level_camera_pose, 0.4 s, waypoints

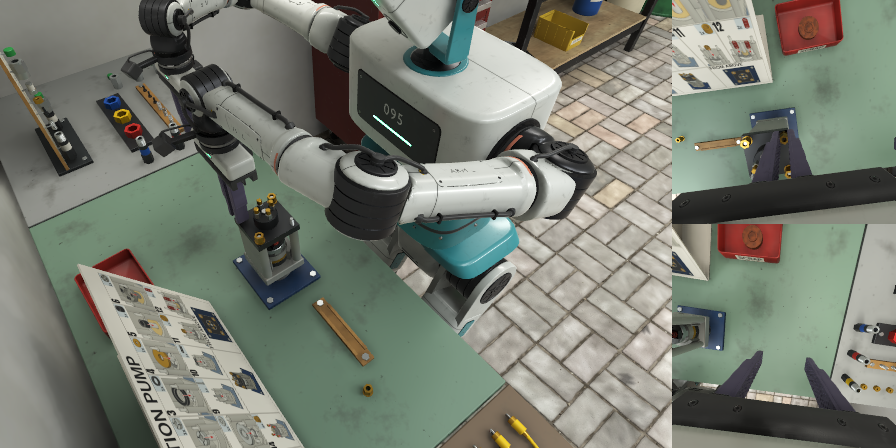R -307 623 785, 0 100 0, -60 0 80, 77. L -191 630 570, 0 100 0, -61 0 79, 14. Base. Camera 815, -1 76 65, 100 1 0
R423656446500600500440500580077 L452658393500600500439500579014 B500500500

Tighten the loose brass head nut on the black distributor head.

L453658393500600500528500596000
